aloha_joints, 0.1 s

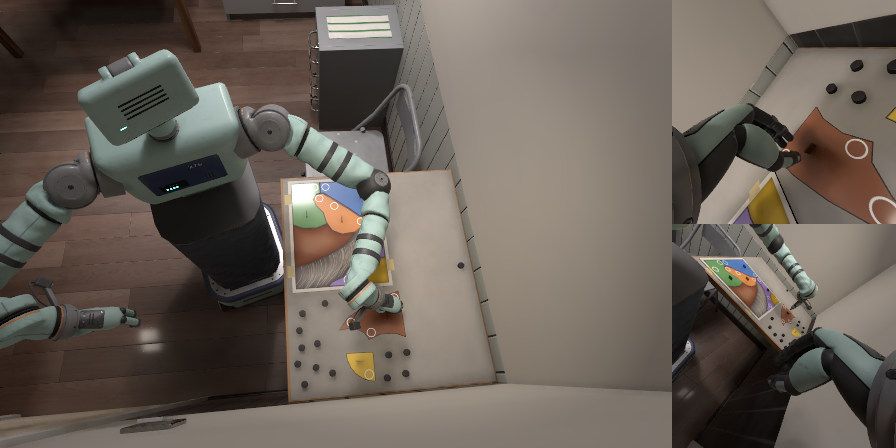R joints 59 71 -17 117 142 -104 19, 402 -199 283, 0 1 -100, 27 96 0, 15, tips 13 25 105, 18 53 105, 3 54 105. L joints 53 57 -42 90 80 -126 142, 558 382 63, -1 0 -100, -40 -92 1, 16, tips 13 -25 105, 18 -54 105, 4 -54 105. Torso joints 252. Base. Camera 648 151 1137, -33 17 -93, 36 93 4
[0.927, 0.997, -0.735, 1.575, 1.388, -2.206, 2.483, 0.20, 0.013, -0.025, 0.105, 0.018, -0.054, 0.105, 0.004, -0.054, 0.105, 1.025, 1.236, -0.289, 2.049, 2.481, -1.808, 0.326, 0.19, 0.013, 0.025, 0.105, 0.018, 0.053, 0.105, 0.003, 0.054, 0.105, 0.252, 0.000, 0.000, 0.000]

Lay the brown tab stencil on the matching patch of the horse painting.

[0.951, 0.935, -0.758, 1.457, 1.379, -2.239, 2.589, 0.19, 0.013, -0.025, 0.105, 0.018, -0.054, 0.106, 0.004, -0.053, 0.105, 1.023, 1.237, -0.287, 2.052, 2.480, -1.806, 0.328, 0.19, 0.013, 0.026, 0.104, 0.018, 0.053, 0.105, 0.003, 0.054, 0.105, 0.252, 0.000, 0.000, 0.000]
